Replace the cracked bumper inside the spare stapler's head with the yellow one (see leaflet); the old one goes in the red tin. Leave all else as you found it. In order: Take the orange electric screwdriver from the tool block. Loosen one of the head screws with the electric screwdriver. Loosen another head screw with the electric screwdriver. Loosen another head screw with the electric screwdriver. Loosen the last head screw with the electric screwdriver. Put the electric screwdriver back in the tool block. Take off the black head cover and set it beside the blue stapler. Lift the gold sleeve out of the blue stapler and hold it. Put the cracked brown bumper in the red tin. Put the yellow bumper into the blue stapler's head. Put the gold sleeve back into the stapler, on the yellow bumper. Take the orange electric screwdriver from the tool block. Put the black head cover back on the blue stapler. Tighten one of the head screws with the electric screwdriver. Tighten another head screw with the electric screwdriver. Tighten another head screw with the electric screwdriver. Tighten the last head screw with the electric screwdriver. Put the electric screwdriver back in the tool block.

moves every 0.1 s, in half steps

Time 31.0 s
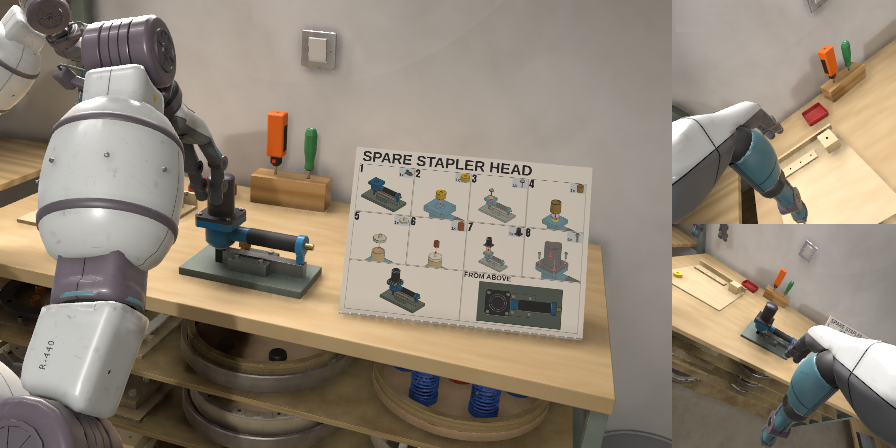C521 R447587478500600500539500592119t521486652i530630654m506630655e438612373 L376587617500600500462500407119t521514652i530370654m506370654e284612579

hold
B500499500
B501497500
B502494499
B502490498
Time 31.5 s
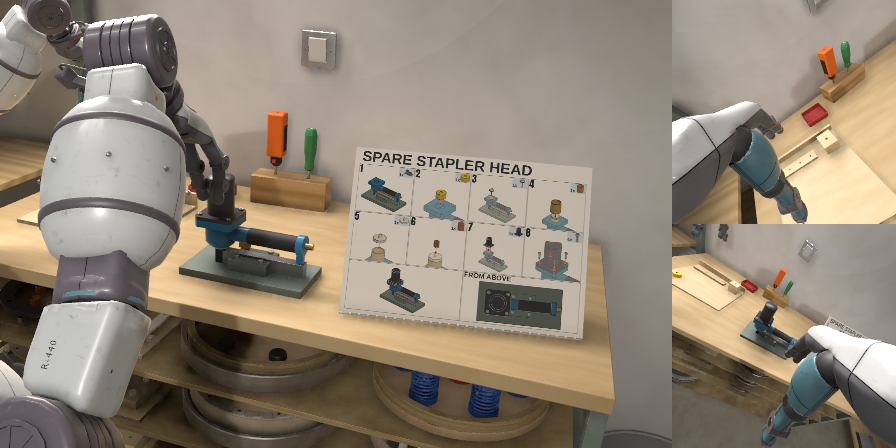C521 R448587477500600500539500592119t521486652i530630654m506630655e440612373 L377587617500600500462500407119t521514652i530370654m506370654e286612579

B503486498
B503483498
B504481497
B505478496
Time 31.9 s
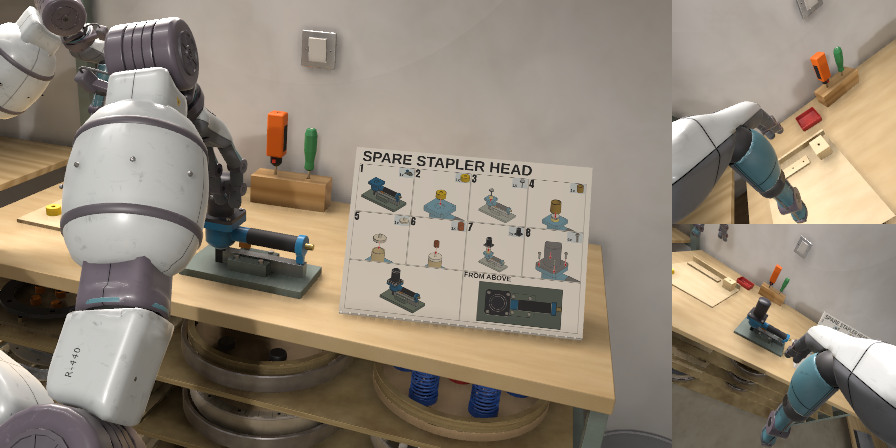C521 R456587475500600500540500592119t521486652i530630654m506630655e446612370 L385587614500600500462500408119t521514652i530370654m506370654e294612578

B506475496
B506473496
B506471496
B507468495
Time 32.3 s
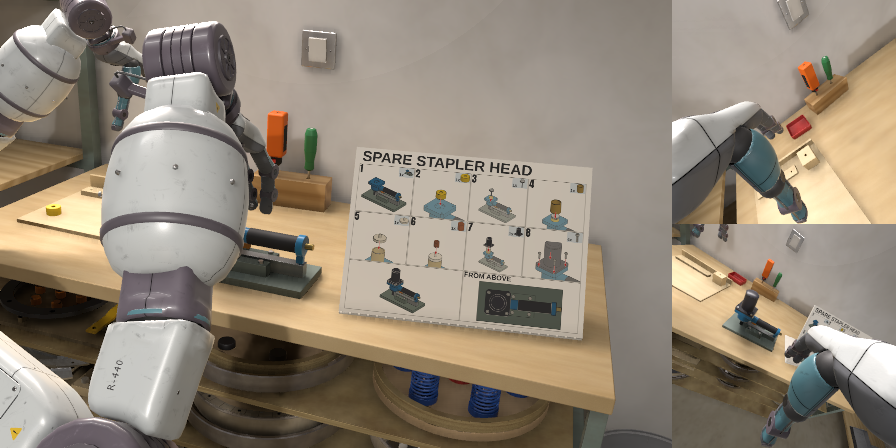C521 R468587470500600500541500591119t521486652i530630654m506630655e457612366 L399587611500600500460500408119t521514652i530370654m506370654e307612575

B507466495
B508465494
B508464494
B508462494
